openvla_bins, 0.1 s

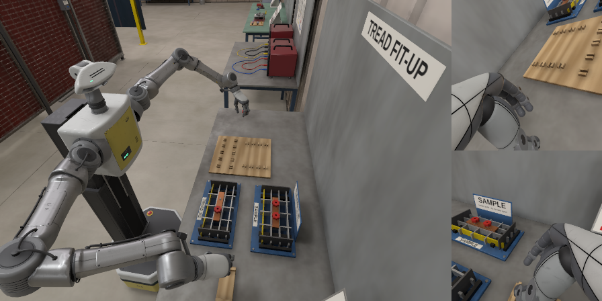R -18 367 807, 6 32 94, 100 2 -7, 21, tips 14 25 134, 17 77 136, 7 47 80, -11 43 71. L 102 -254 1593, 3 76 65, -75 -42 51, 41, tips 14 -22 134, 25 -79 136, 7 -80 135, -11 -43 71. Base. Camera 959, -3 -75 -66

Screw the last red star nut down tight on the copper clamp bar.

128 128 128 128 128 128 53 128 128 128 128 128 128 128 128 128 128 128 128 132 115 142 128 119 120 102 128 128 128 128 128 128 128 128 128 128 128 128 128 128 128
